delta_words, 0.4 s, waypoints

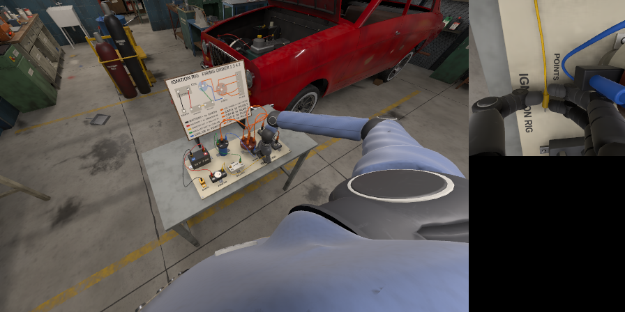R 195 884 669, 2 99 12, -47 -9 88, 6, tips 0 -17 157, 15 9 159, -15 13 160. Base. Camera 1722, 0 79 61, 100 0 0

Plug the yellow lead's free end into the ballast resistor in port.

R down 3 near 1 tipaway 0 close 6t500507498i500496498m500492497 B500500500
